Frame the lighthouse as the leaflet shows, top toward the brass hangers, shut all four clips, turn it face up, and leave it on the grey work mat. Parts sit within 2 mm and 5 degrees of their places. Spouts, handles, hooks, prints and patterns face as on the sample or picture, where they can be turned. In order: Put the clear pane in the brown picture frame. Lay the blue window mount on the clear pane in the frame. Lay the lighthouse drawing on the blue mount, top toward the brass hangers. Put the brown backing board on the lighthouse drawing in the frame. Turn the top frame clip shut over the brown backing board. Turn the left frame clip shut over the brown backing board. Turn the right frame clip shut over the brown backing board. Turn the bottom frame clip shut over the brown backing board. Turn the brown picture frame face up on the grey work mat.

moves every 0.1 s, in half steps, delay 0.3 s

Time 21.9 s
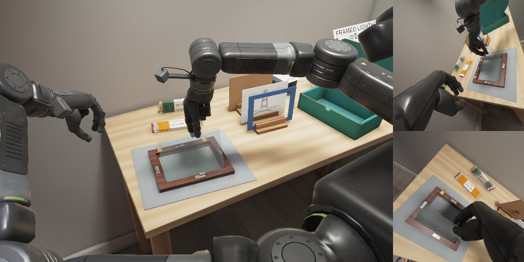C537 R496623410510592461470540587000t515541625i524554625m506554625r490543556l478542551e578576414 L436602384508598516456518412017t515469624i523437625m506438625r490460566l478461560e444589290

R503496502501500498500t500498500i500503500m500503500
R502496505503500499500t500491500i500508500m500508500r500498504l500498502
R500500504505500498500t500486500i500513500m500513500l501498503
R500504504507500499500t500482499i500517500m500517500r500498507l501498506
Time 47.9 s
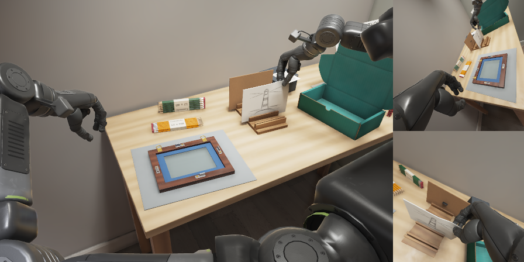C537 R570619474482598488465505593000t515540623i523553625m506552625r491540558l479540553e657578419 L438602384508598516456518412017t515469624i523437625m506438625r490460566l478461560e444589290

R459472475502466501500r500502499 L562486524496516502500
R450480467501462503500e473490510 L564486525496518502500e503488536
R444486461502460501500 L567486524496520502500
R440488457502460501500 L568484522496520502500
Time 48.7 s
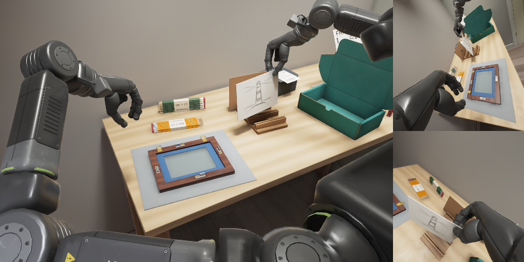C537 R557606466487598484437504577000t515540623i523553625m506552625r490542556l478541551e649574422 L458598392508599511441513420017t515469624i523437625m506438625r490460566l478461560e445587301

R434496454502460501500 L567488524496522502500
R434496454502460501500 L567490524498520503500
R434498454501460503500 L567490524498520503500e518486554
R433500455501460503500 L567490524498522503500e520484550
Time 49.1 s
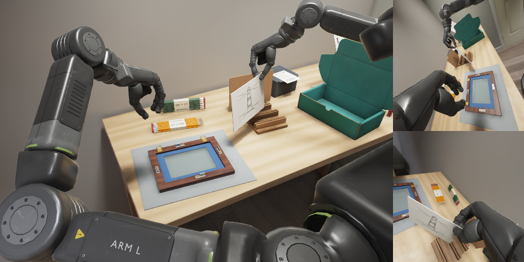C537 R544606458491598481418503558000t515540623i523553625m506552625r490542556l478541551e640575424 L471596397507599507430510429017t515469624i523437625m506438625r490460566l478461560e447586310

R433500455499460502500 L567490524498524503500
R432498454501460503500 L568492522498524503500
R433502455499460502500 L568494522497522505500
R435502456501460503500e418502495 L568496522497522505500
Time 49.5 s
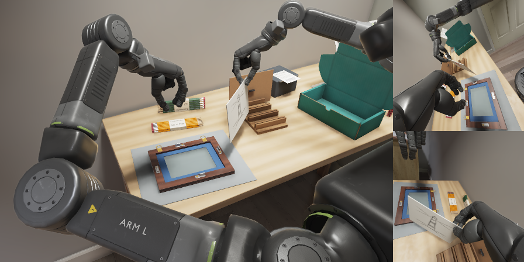C537 R532606449495598480406502533000t515540623i523553625m506552625r490542556l478541551e629576426 L483594402506600504421507440017t515469624i523437625m506438625r490460566l478461560e450583320

R435500456501460503500 L565498523497522505500
R437500457501460503500 L560502520498522503500
R439502461500462500500 L552506518500520504500
R444500466500464500500 L540510514501518503500
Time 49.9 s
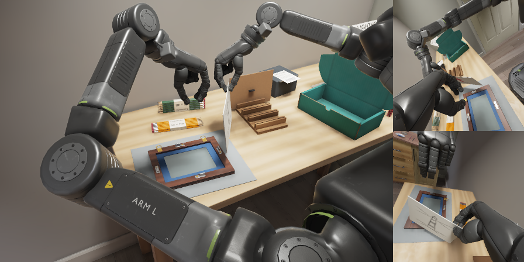C537 R518606441500598479400501507000t515540623i523553625m506552625r490542556l478541551e614577426 L496594406503600502412503453017t515469624i523437625m506438625r490460566l478461560e455581331

R454498472501468503500 L529510510499514502500
R471500481501478503500 L517510503
R485498489500488500500 L511508501
R496498495500494500500
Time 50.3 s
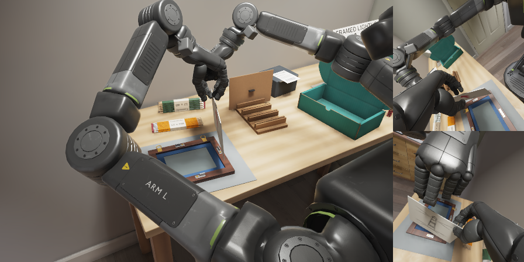C537 R506607434505598480402501481000t515540623i523553625m506552625r490542556l478541551e597578423 L506595410500600501406501466017t515469624i523437625m506438625r490460566l478461560e461580339

L505500498502500501500
R501498498 L504498498
R501498498500500500500t500512495m500493496
hold
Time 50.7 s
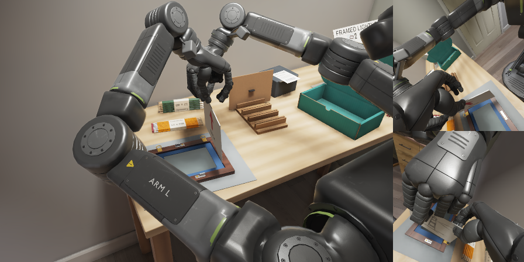C537 R502607431507598480405500470000t515540623i523553625m506552625r490542556l478541551e589578420 L508597411500600500405500469017t515469624i523437625m506438625r490460566l478461560e463581341

hold
L497506498503504495500
L491516495504508489500
L489528496506510485500
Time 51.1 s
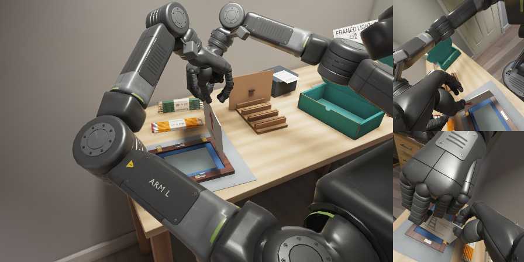C537 R502607431506598480405500469000t515540623i523553625m507551625r490542556l478541551e589578419 L509597411500600500405500469017t515469624i523437625m506438625r490460566l478461560e462581341

L489534496505508487500e487534486
L498536496505506491500e490526490
L501532498
L505518498
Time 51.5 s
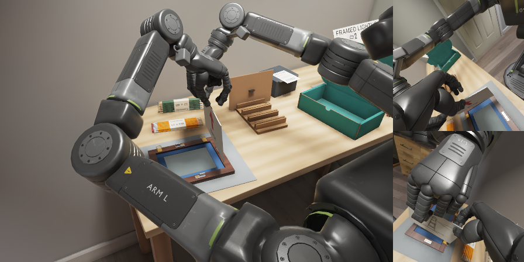C537 R502607431506598480405500469000t515540623i523553625m507551625r490542556l478541551e589578419 L507600411506600503404506473017t515469624i523437625m506438625r490460566l478461560e461585339

hold
hold
L501498498t500498500i500501500m500502500
Lt500496500i500504500m500504500
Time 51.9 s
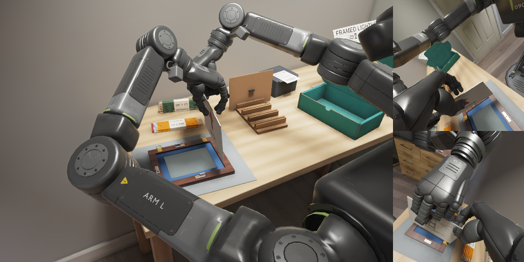C537 R502607431506598480405500469000t515540623i523553625m507551625r490542556l478541551e589578420 L507606411510599504404511475017t515469624i523437625m506438625r490460566l478461560e459589337

hold
Lt500496500i500504500m500504500
L503498499t500497500i500504500m500504500
Lt500497500i500504500m500504500
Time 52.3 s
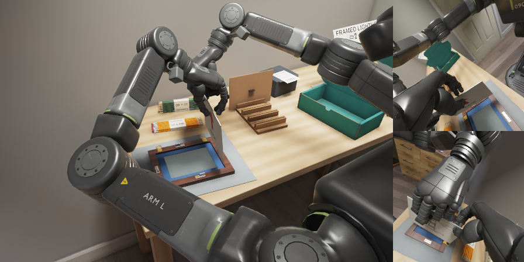C537 R502607431506598480405500469000t515540623i523553625m507551625r490542556l478541551e589578420 L507606411510599505404511475012t515467624i523439625m506440625r490460566l478461560e459589337

Lt500497500i500504500m500504500
Lt500497500i500504500m500504500
Lt500497500i500504500m500504500
Lt500496500i500504500
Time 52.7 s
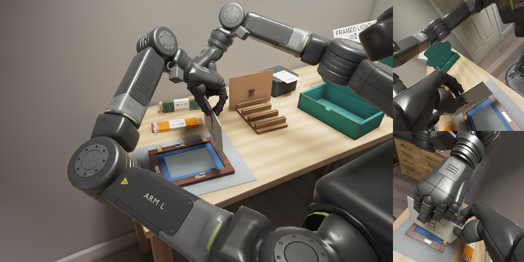C537 R502607431506598480405500469000t515540623i523553625m507551625r490542556l478541551e589578420 L507606411510599504404511475004t515463624i523444625m506445625r490460566l478461560e459589337

Lt500496498i500501499m500501499l500500499
Lt501489496i499503498m500504497r500500497l501500497
Lt501485494i498505497m500506496
Lr500500497
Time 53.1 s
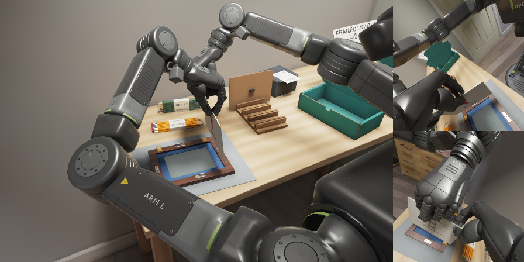C537 R502607431506598480405500469000t515540623i523553625m507551625r490542556l478541551e589578420 L507606411510599504404511475000t515462625i524448626m506447626r490460566l478461560e459589337

Rt501513496 Li499507497m499507496r500500497l501500497
hold
Li499506498m499507497r500500497
Lr500500497l500500498
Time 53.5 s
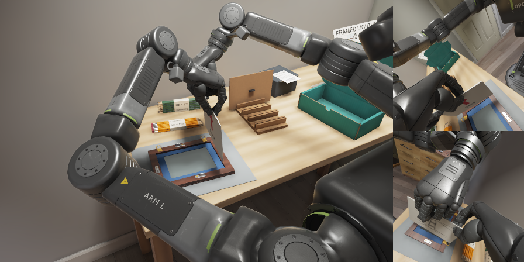C537 R502607431506598480405500469000t515540623i523553625m507551625r490542556l478541551e589578420 L507606411510599504404511475000t515460624i523447625m507447625r490460563l479461557e459589337

Rt500506498i499497499m499497499
R504496498t500500499i500499500m500499500 Lr500499497l500499498
R504494498t500499500i500501500m500501500
R503492499t500499500i500502500m500502500
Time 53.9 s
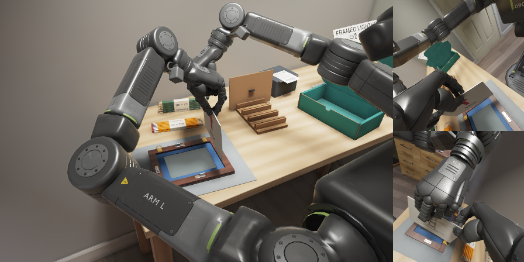C537 R502607431506598480405500469000t515540624i523553625m507551625r490542556l478541551e589578420 L507606411510599504404511475000t515460624i524448625m506448625r490460559l479461554e459589337

R501484498t500499500i500503500m500503500 Lt502487495r499499499l500499499
R501468498t500498500i500503500m500503500
R514454503t500493500i500507500m500509500r500500503l500500502
R536450514t500494500r500499504l500499503e519470504 Lr500499499l500499499
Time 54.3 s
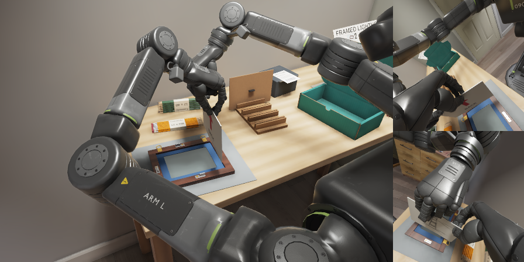C537 R502606431506598480405500469001t515537624i523554625m507553625r490542556l478541551e589578420 L507606411510599505404511475000t515460624i523447625m506448625r491459557l479460552e459589337

R560460532500506500500i500505500r500497504l501498506 L499498497499496502500
R578470549503518499500r500498505 L495498497498490503500
R581482560504532500500r500500504l500500503 L489496496497482505500
R575492563506538501500r500500504l500500502 L482498495496474507500
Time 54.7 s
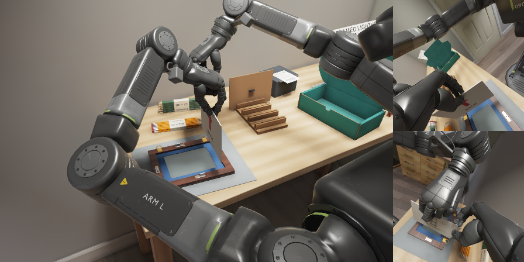C537 R505598433506598480405500469014t515532624i523561625m507561625r490542559l478541553e589574419 L507606411510599504404511475000t516460624i524447625m506448625r490458556l478459551e459589337

R563500559505540498500r500500502l500500502 L481498494495466509500
R557504558505540498500i500501500r500500502e566494510 L482498495494462510500
R550506558506542497500r500500502 L484498496494462510500
R546508556505540498500 L488498498494462510500
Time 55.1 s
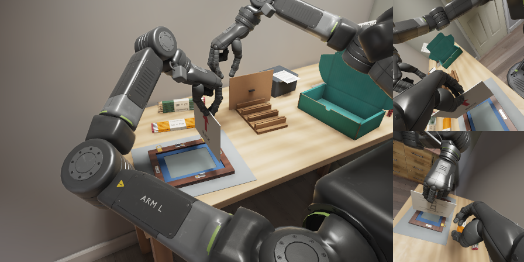C537 R520596445502598482401500489016t515531624i523562625m507563625r490540564l478540558e605573424 L504606410506600503408507463000t516460624i524447625m506448625r490458556l478458551e458589335

R545512555506540497500 L488502500492462509500
R542512556505540498500 L488500500491460508500
R538512554506542497500 L490500501491462508500
R537512553505542496500 L490498501491460508500
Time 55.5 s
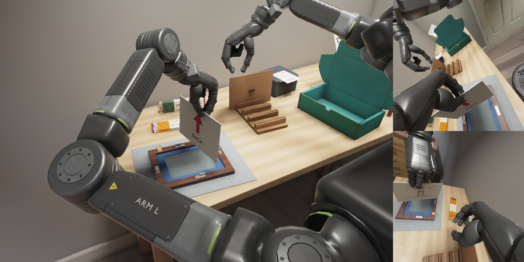C537 R529597456499599485401502517017t515531624i523563625m507563625r490540566l478540559e617572426 L500607410498600499420498440000t516460624i524447625m506448625r490458556l478458551e455585331

R534512549505540496500 L493500501489462507500e502476501
R534514549505540496500e517494498 L493502501490462506500
R532516548505540496500e513492498 L492504502490462506500
R531514550505540496500e505492498 L492502502488462505500
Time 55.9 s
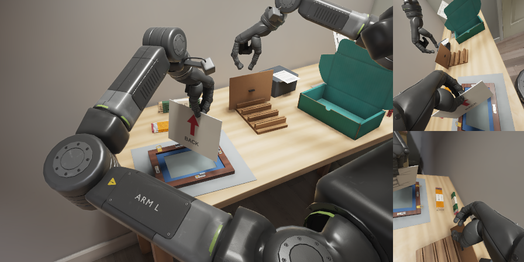C537 R536600467498599489410503543017t515531624i523563625m507563625r490540566l479540559e624572426 L498607410494599492439490421000t516460624i524447625m506448625r490458556l478458551e455582330

R530516549505540496500e497494501 L492504502488462505500
R528518548503542495500 L494504503487462502500
R526518547503542495500 L494506503487460502500
R524518543503540495500 L494506503487460502500
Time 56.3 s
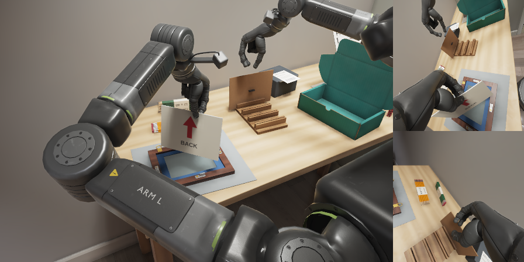C537 R543604478498600492425504566017t515531624i523563625m507563625r490540566l479540559e627571425 L497608410494598482461481410000t516460624i524447625m506448625r490458556l478458551e456578330

R523518541504540493500 L495508502487462502500
R520518534501538494500 L495510502488462500500
R515516527501532494500 L495512502488462500500
R511514518502522497500 L492516502489462499500
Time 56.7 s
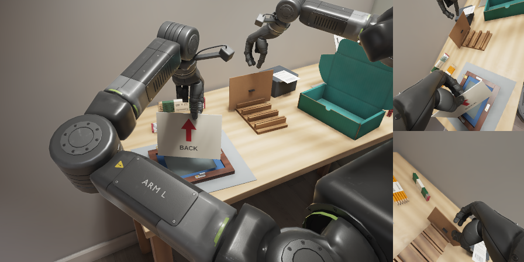C537 R548608487500600494446505584017t515531624i523563625m507563625r490540566l479540559e626570425 L495609411499596473487473405000t516460624i524447625m506448625r490458556l478458551e457575333

R506508510501512498500 L496518502488464498500
R504504505 L496522500489464496500e509496512
R500500500500502500500 L498522499490470497500e507500508
R499500497 L497516498494478499500
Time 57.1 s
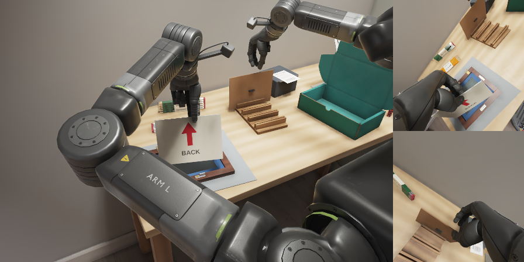C537 R551611493502600495463506593017t515531624i523563625m507563625r490540566l479540559e622570426 L495612412508594466510466407000t516460624i524447625m506448625r490458556l478458551e459575335

L498512499497488501500
L498506499498494499500
hold
hold
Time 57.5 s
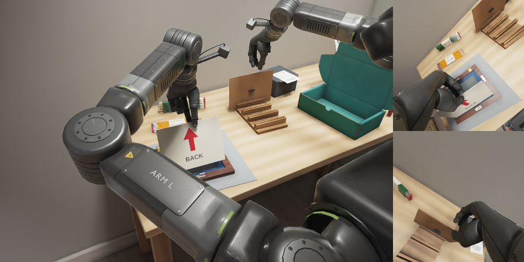C537 R551612493502600494465506594017t515531624i523563625m507563625r490540566l479540559e622570426 L494616412516591463527460413000t516460624i524447625m506448625r490458556l478458551e460575337

L502498497
R502496497
hold
hold
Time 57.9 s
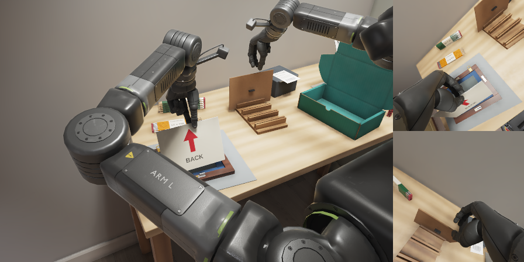C537 R551612493502600494465506593017t515531624i523563625m507563625r490540566l479540559e622571426 L494617412517591462528459413000t516460624i524447625m506448625r490458556l478458551e460575337

hold
hold
hold
L498498496
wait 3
L499506497503502499500
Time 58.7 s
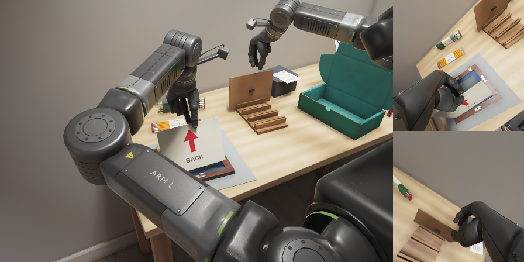C537 R551612493502600494465506593017t515531624i523563625m507563625r490540566l479540559e622570426 L494617412517591462528459413000t516460624i524447625m506448625r490458556l478458551e460575337

L500512496505504498500
L498514495
L498510495
L497508494501500498500
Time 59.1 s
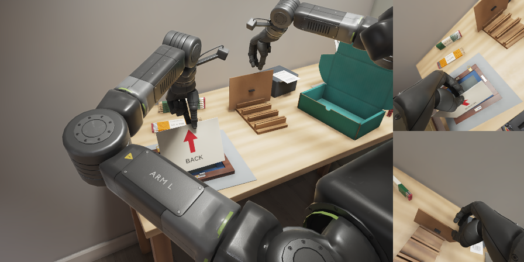C537 R551612493502600494465506593017t515531624i523563625m507563625r490540566l479540559e622570426 L494618412517591463527460413000t516460624i524447625m506448625r490458556l478458551e460575337

L497506494
L496504495
L496504495
L499504497499500502500
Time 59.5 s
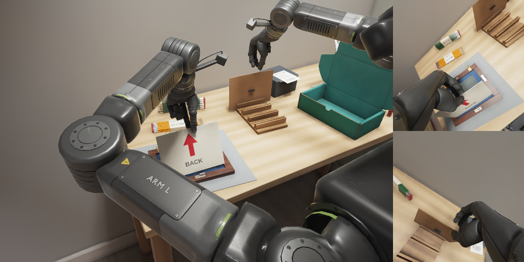C537 R551612493502600494465506593017t515531624i523563625m507563625r490540566l479540559e622570426 L493620411517592464526461412000t516460624i524447625m506448625r490458556l478458551e459577335

L504504498498502503500
L509504496499502506500
L512504495499504506500
hold
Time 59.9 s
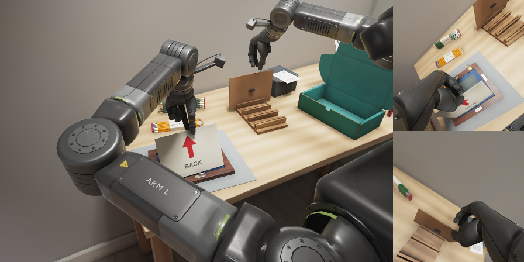C537 R551612493502600494465506593017t515531624i523563625m507563625r490540566l479540559e622570426 L493622411517592464526461412000t516460624i524447625m506448625r490458556l478458551e458578334

hold
hold
Lt501491497i499505498m499505497r500499500
L501500498t500497499i500502499m500502499
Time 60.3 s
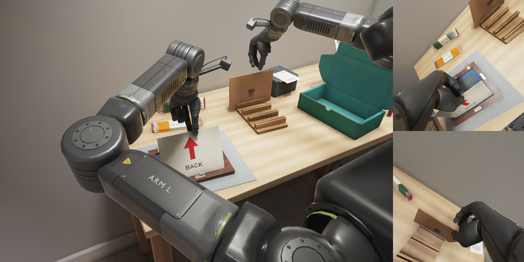C537 R551612493502600494465506593017t515531624i523563625m507563625r490540566l479540559e622570426 L495623410513592463525461412000t516460624i524447625m506448625r490458556l478458551e459578336

L501500498499498502500t500501500i500499500m500499500r500501500
Lt500501500i500498500r500501500
Lt500502500i500498500m500498500
L499496497t500502500i500497500m500497500
L498496499503498502500t500506500i500494500m500492500r500500501l500501501
